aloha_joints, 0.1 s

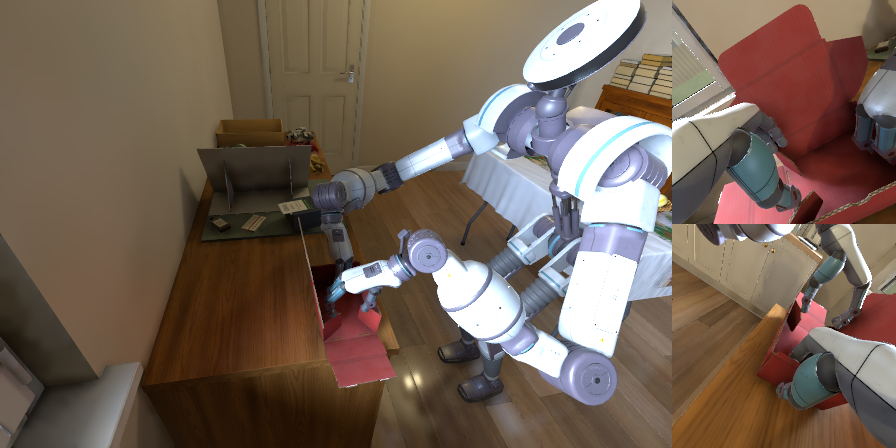R joints 77 26 -49 93 74 -79 -38, 715 15 25, 0 -2 -100, 5 100 -2, 4, tips 22 55 151, 30 79 153, 6 80 153. L joints 53 32 -19 119 22 -82 33, 742 204 92, 19 -8 -98, -98 1 -19, 69, tips 21 -12 153, 30 -102 154, 6 -101 155. Torso joints 401. Base. Camera 926 737 726, -21 -80 -56, -97 23 4
[0.927, 0.564, -0.340, 2.084, 0.386, -1.423, 0.570, 0.58, 0.021, -0.012, 0.153, 0.030, -0.102, 0.154, 0.006, -0.101, 0.155, 1.349, 0.448, -0.854, 1.630, 1.290, -1.378, -0.663, 0.03, 0.022, 0.055, 0.151, 0.030, 0.079, 0.153, 0.006, 0.080, 0.153, 0.401, 0.000, 0.000, 0.000]

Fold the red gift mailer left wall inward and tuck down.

[0.957, 0.600, -0.275, 2.101, 0.524, -1.481, 0.545, 0.51, 0.021, -0.015, 0.153, 0.030, -0.097, 0.154, 0.006, -0.096, 0.155, 1.349, 0.447, -0.855, 1.631, 1.288, -1.379, -0.661, 0.00, 0.024, 0.077, 0.141, 0.029, 0.065, 0.149, 0.006, 0.072, 0.151, 0.401, 0.000, 0.000, 0.000]
